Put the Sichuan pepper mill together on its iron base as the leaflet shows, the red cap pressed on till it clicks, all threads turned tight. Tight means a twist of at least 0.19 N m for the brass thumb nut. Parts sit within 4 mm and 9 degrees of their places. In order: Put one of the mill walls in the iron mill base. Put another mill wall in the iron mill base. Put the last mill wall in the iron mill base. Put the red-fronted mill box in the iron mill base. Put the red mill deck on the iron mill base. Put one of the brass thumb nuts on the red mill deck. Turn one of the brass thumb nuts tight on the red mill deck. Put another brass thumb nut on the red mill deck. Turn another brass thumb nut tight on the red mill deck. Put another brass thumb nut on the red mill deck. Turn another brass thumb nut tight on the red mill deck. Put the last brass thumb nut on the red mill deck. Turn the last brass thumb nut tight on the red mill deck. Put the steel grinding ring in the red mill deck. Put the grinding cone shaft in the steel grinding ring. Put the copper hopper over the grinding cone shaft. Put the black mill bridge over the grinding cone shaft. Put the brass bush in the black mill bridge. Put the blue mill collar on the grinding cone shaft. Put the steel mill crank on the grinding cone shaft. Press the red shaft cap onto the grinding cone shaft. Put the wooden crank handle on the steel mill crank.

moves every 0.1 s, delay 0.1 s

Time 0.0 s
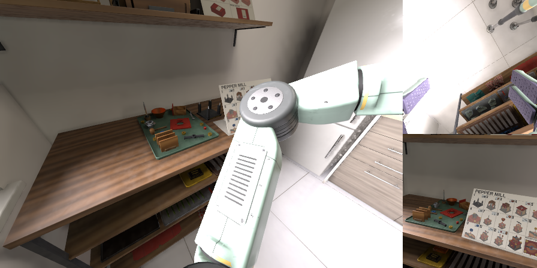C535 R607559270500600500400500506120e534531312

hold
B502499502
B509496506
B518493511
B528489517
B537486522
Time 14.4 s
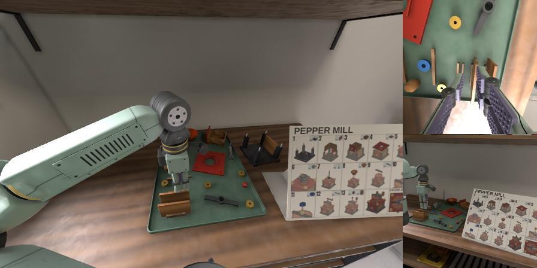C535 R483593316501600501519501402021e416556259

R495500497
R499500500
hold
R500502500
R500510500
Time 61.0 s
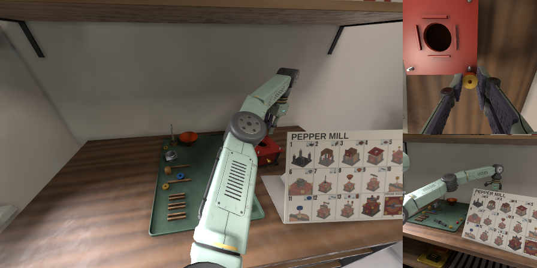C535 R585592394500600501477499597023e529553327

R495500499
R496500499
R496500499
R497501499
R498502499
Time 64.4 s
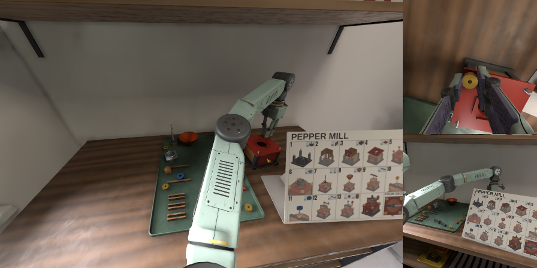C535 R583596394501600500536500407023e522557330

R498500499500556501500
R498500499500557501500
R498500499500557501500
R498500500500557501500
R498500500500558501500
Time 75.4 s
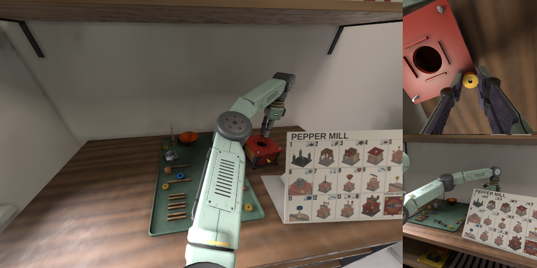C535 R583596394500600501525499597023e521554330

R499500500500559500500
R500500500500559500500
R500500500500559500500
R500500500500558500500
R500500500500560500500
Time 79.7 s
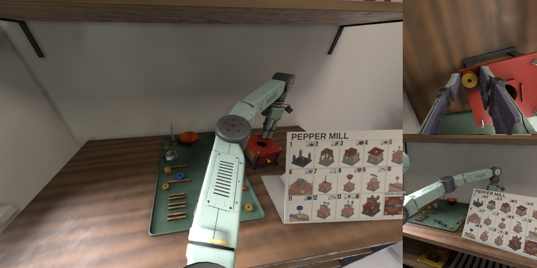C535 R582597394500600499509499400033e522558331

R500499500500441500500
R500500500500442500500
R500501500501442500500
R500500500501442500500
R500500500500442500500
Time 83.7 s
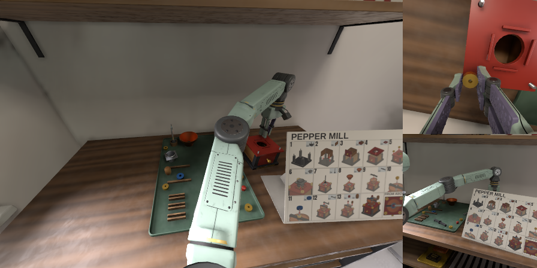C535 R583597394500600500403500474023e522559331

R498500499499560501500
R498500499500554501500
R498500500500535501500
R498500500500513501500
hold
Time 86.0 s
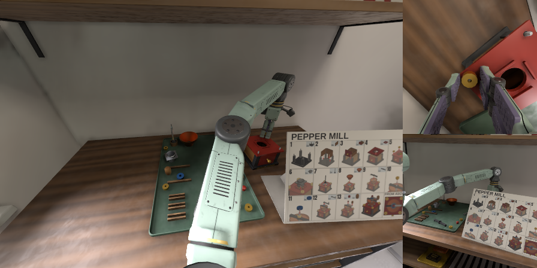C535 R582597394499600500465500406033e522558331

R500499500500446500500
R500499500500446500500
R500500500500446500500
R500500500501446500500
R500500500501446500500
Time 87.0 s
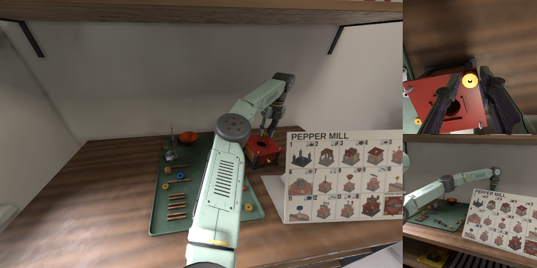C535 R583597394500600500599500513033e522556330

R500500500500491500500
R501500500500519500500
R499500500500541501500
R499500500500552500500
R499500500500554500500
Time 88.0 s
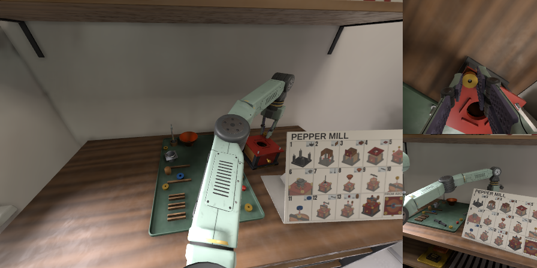C535 R583597394501600500565499424023e521557331

R499500500500552500500
R499500500500552500500
R499500500500553500500
R499500500500552500500
R499500500500550500500
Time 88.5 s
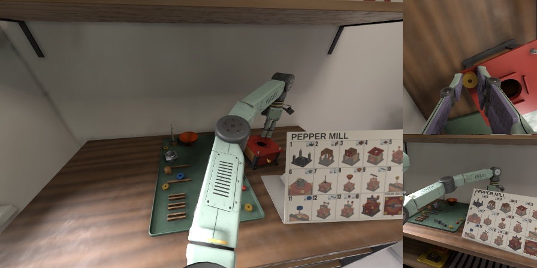C535 R583597394500600499471499404023e522558331

R499500500500540500500
R499500500501529500500
R499500500501523500500
R499500500500522500500
R499500500500523500500
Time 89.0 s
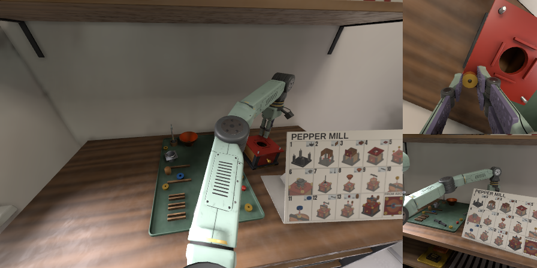C535 R583597394500600500418500443023e522558331

R499500499500522501500
R499500499500514501500
hold
hold
R500500500500500500500
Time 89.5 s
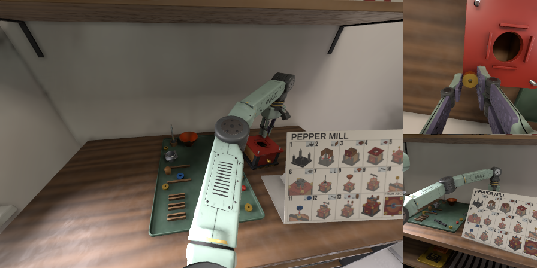C535 R583597394500600500405500469023e522559331

hold
hold
hold
R499500500500500500510
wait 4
R500500500
hold
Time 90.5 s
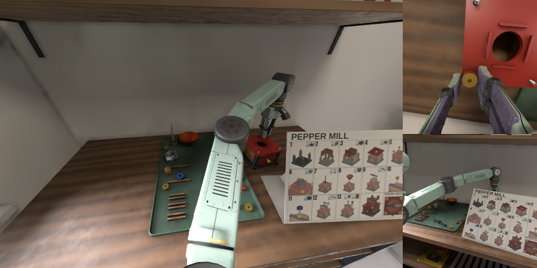C535 R583597394500600500405500469030e522559331

hold
hold
hold
R500488499
R498478498499498500500
R491478492500487500500
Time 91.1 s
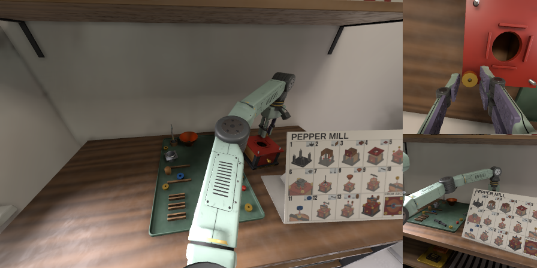C535 R583595394500600500405500469033e523558330

R482484486500474500500
R471493479500464500500e446489505
R465500471500457500500e435489501
R461504464499452500500e433490496
R460505459499448500500
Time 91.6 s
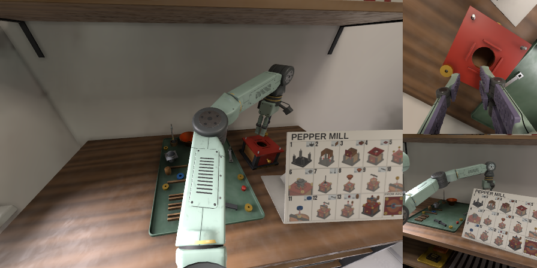C535 R572589385500600501432501427033e503552331

R462505455499446500500
R464505451498445499500
R469507451498447499500
R474511451498449500500e460494481
R479515451499449500500e464503485
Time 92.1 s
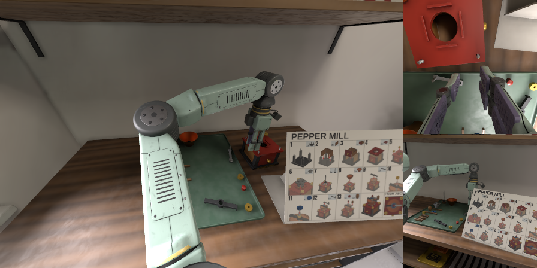C535 R553591361500600501523501403033e472544322

R482520452499449500500e470499484
R485523451498449500500e473502486
R489523451499450500500e479498485
R492523452499451500500e484496486
R494522451499452500500e489496489
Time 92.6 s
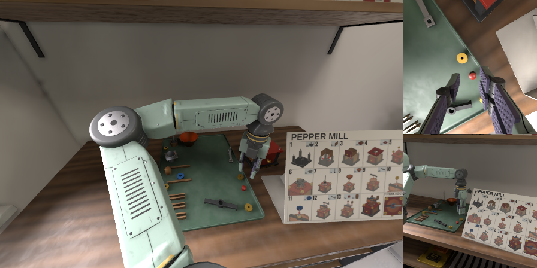C535 R544602335500600501592500461033e456543313

R496519455499455500500e492493490
R498516463499462500500e495499496
R499512472499472500500e497510504
R500507484499485500500e499510506
hold
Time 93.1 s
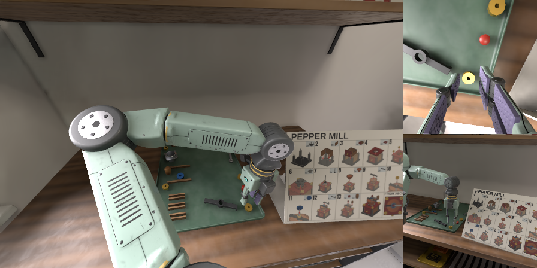C535 R541611313499600501594500535033e452543310

hold
R500502500
R500508500e497513507
R500514500500500499500e498525512
R500515500e498524511
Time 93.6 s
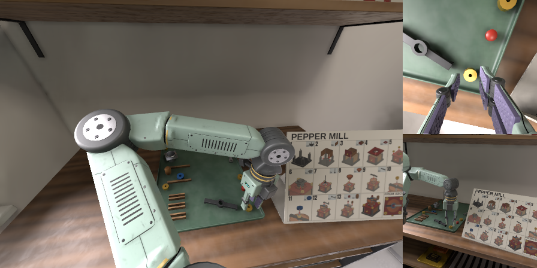C535 R541613312499600500592500539033e452546312

R500512500e499517508
R500506500e500508504
R500502500e500504502
Re500500500
hold
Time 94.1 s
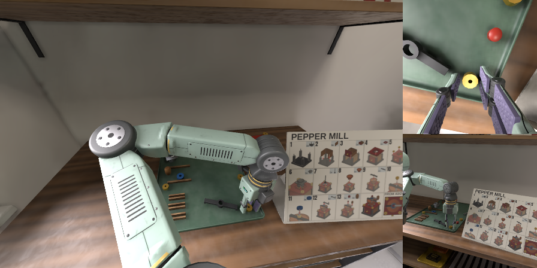C535 R541619312500600500592500539033e451554316

R500500500500500500485
hold
hold
hold
hold
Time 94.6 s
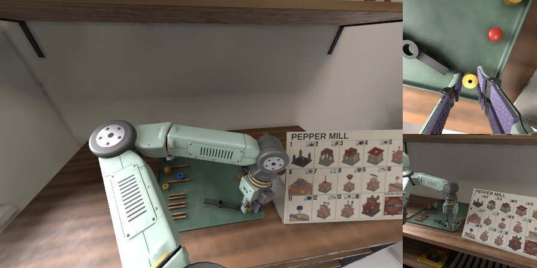C535 R541619312500600500592500539023e451554315

hold
hold
hold
R500489500
R499478502500499500500
R494474513500494500500
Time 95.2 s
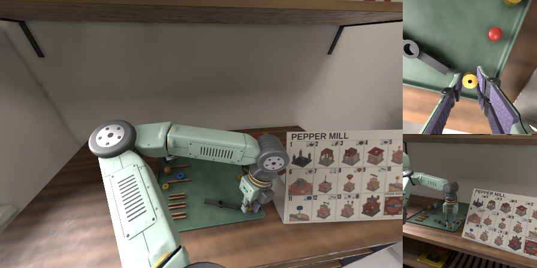C535 R542617312500600500592500539023e451553315

R489475526500488500500
R485477543499482500500e491495490
R485479555500478500500e496495494
R493479560500477501500e508503508
R506476561501477501500e522503519
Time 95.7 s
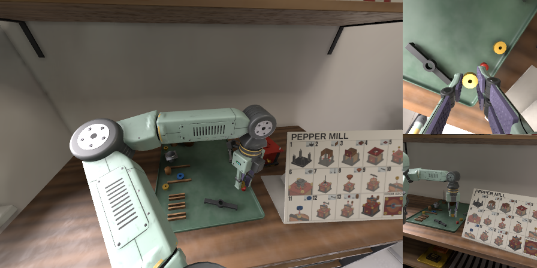C535 R536604329501600499579500561023e447549310

R524477554501477501500e538492523
R539479543501478501500e548483521
R552486531502478501500e555484521
R557494521502479500500
R549499514502483499500
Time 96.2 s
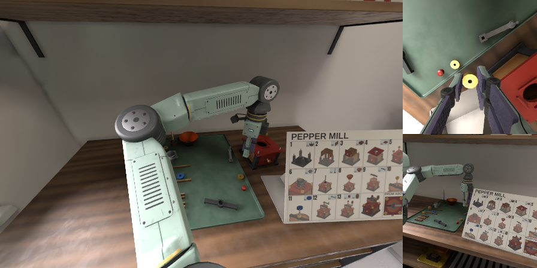C535 R550592355500600498547502588023e468546322

R535500509501488499500
R519500504501494499500
hold
hold
hold
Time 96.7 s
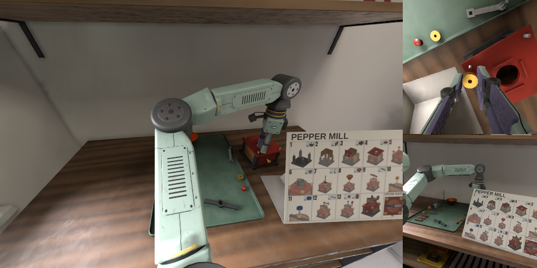C535 R566592360500600500530500595023e483544326

hold
R499500501
R497500501
R495500502
R495500502
R495500501
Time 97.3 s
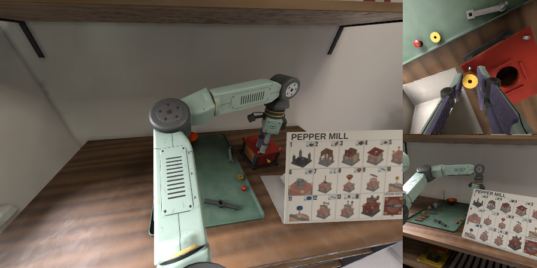C535 R565592360501600500530500595023e482544325

R496500501500500501500
R497501501
R498503501
R499504500
R500504500
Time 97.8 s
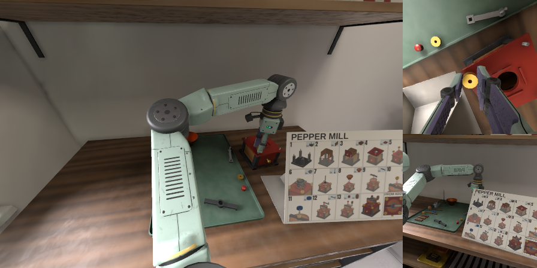C535 R563593361500600500530500595023e481544325

R500505500
R500505500
R500505500
R500505500
hold
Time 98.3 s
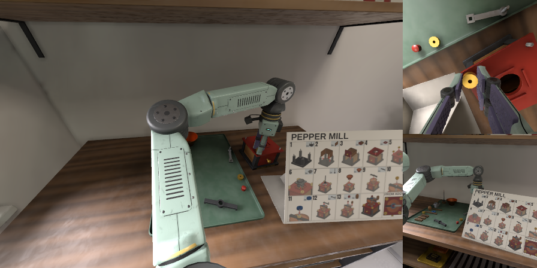C535 R563595361500600500530500595023e480545325

R500500500
hold
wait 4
R500500500500523500500
R500500500500546500500
R500500500500555500500
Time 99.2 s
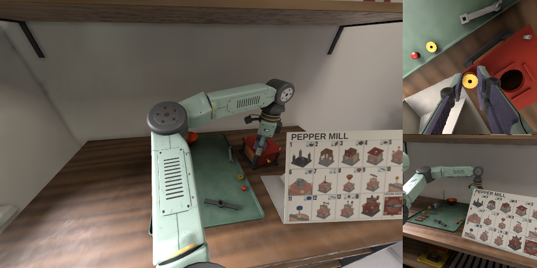C535 R562596361500600500552500586023e480546326

R500500499500554500500
R500500499500556500500
R500500499500555500500
R499500499499556500500
R499500499499556500500
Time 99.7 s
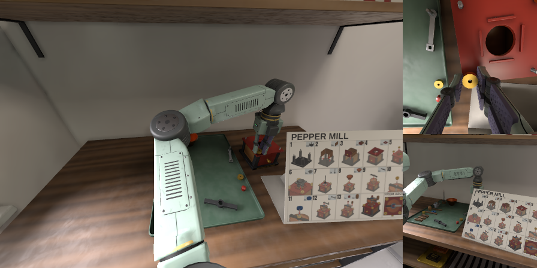C535 R563596361500600501600500501023e480553329

R499500499500556500500
R499500499500556500500e500502501
R499500499499556500500
R499500499499555500500e500503501
R499500499500556501500e499496498
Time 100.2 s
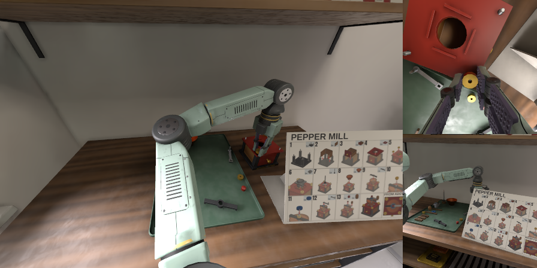C535 R563596361501600500551500414023e480558331

R498500500500555501500
R498500500500555501500e500503501
R498500500500555500500e500496499
R498500500500555500500
R499500500500555501500e502502501
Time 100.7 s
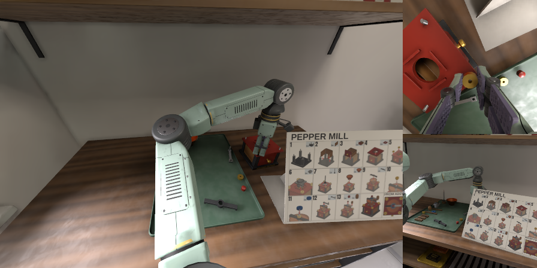C535 R563596361501600500451500413023e480557330

R499500501500554501500e502495499
R499500501500555500500
R499500501500556500500
R499500501500555500500e500497499
R499500501501555500500
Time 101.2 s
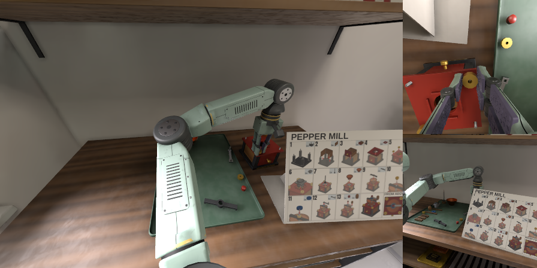C535 R563596361500600499400500498023e481559331

R499500501501555500500
R500500501500555500500
R500500501500551500500
R500500501501531500500
R500500501501511500500
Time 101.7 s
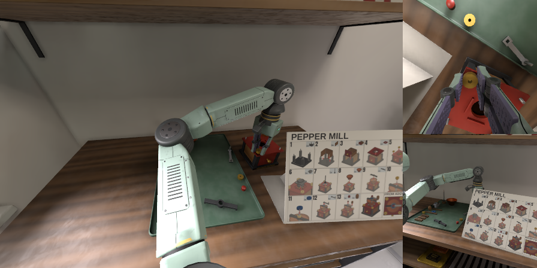C535 R563596361500600500442500581023e481561332

hold
hold
R500500501500496500510
R500500501500490500500
R500500501501471500500e498490497
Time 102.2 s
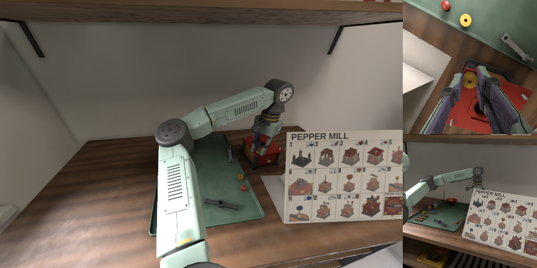C535 R563596361500600500443500582025e481561332

R500500500500452500500
R500500499500444500500
R500500500500443500500
R500500501500444500500
R500499500500444500500
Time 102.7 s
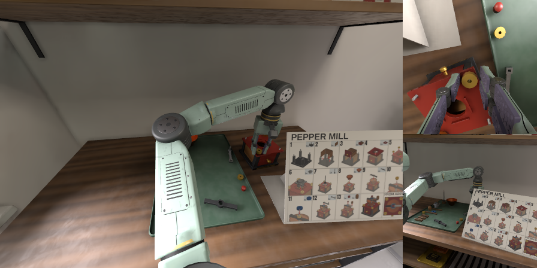C535 R563596361500600500400500504033e480556330

R500500500500443500500
R499500500500443500500
R499500500500443500500
R500499500500443500500e499495497
R500500499500442500500
